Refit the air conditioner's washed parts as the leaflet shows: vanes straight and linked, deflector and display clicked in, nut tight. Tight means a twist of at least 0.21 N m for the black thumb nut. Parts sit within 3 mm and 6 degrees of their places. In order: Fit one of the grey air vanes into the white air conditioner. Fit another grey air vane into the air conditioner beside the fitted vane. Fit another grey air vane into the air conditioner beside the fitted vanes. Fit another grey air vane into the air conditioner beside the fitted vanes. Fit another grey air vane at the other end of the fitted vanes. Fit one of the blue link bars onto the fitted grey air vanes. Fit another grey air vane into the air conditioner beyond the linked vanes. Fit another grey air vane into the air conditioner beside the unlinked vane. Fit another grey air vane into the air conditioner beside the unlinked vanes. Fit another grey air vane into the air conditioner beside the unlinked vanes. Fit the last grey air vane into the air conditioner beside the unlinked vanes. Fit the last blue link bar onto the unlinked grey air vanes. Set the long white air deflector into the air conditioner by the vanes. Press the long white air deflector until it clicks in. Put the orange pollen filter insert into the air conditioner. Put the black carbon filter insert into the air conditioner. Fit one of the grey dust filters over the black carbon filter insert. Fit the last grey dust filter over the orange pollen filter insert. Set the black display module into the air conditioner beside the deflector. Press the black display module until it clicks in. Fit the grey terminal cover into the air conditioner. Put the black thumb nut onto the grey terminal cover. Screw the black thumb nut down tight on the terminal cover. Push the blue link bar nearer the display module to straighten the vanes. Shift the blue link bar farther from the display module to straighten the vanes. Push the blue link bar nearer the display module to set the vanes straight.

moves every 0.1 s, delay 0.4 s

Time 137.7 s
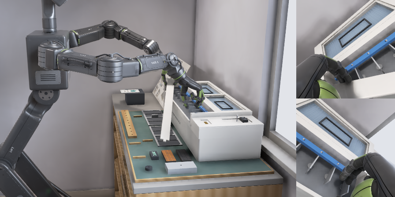C515 R548612636502600502599498516028t515525624i524569625m506568625r490540566l479539560e466563578 L531613740503600501401503486033t514478624i523434624m507425626r490457555l478458550e444544780

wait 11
Lt512478494i499500501m498518493
hold
hold
Lt500478494i500507498m500513496
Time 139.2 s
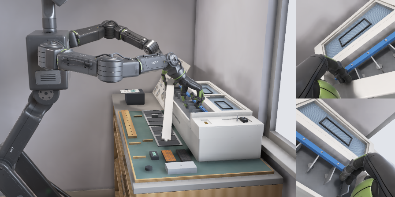C515 R548612636502600502599498516028t515525624i524569625m506568625r490540566l479539560e466563578 L531613740503600501401503486033t515478624i523434624m507425626r490457555l478458550e444544780

Lt496481495i500506498
Lt497483496i500504499m500513496
Lt498488497i500499500m500513496
Lt500491498i501497501
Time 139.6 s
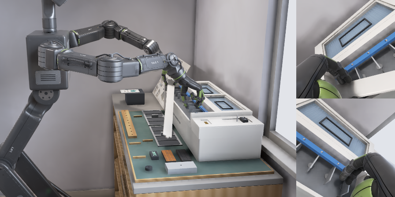C515 R548612636502600502599498516028t515525624i524569625m506568625r490540566l479539560e466563578 L531613740503600501401503486030t520476624i522434625m506427626r490457555l478458550e444544780

Lt501493499i501496501m499512497
Lt502493499
Lt503493499m499511497
Lt503493499i500498501m499510497
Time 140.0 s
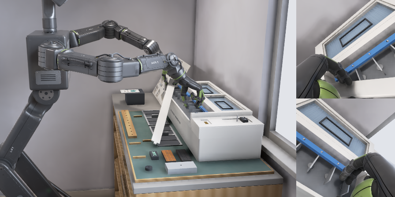C515 R548612636502600502599498516028t515525624i524569625m506568625r490540566l479539560e466563578 L531613740503600501401503485027t515474624i522439623m507425627r490457555l478458550e444544780

Lt503494499m499509497r500500501l500500501
Li500498500l500501501
Lt503495499m499508497r500501502l501501502
Li500499500
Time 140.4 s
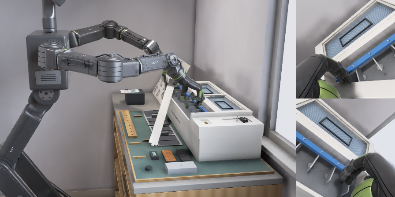C515 R548612636502600502599498516028t515525624i524569625m506568625r490540566l479539560e466563578 L531613740503600501401503485030t515476624i523435624m507426627r490457555l478458550e444544780

Lt500492498r500501502
Lt501487498i500503500m500510497r499500500
Lt501484496i499505499m500512496l500500499
Lt502484496r500499498
